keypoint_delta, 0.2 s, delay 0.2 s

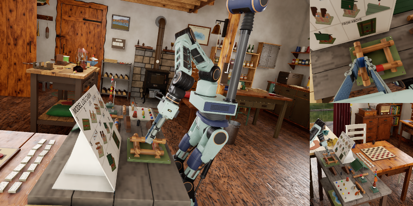R 28 363 873, -37 93 -4, -11 -1 99, 22. Base. Camera 457, 3 23 97, 99 -14 0

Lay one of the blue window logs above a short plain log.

R501527501497500518502501474 B500500500
